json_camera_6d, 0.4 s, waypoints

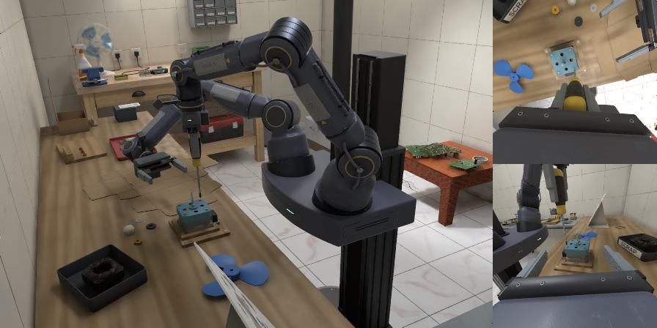R -246 32 1293, 63 33 -70, -78 27 -57, 110. L -142 -37 1175, 6 92 38, -7 -38 92, 29. Base. Camera 640, -5 -92 -38
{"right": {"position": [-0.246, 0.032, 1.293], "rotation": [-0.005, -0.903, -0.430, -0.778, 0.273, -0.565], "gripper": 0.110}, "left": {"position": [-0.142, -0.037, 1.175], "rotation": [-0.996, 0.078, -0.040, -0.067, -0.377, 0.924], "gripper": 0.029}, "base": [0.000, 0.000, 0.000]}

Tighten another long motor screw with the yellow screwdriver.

{"right": {"position": [-0.246, 0.032, 1.293], "rotation": [-0.005, -0.903, -0.430, -0.778, 0.273, -0.565], "gripper": 0.110}, "left": {"position": [-0.144, -0.037, 1.177], "rotation": [-0.506, 0.355, -0.786, -0.861, -0.152, 0.485], "gripper": 0.000}, "base": [0.000, 0.000, 0.000]}
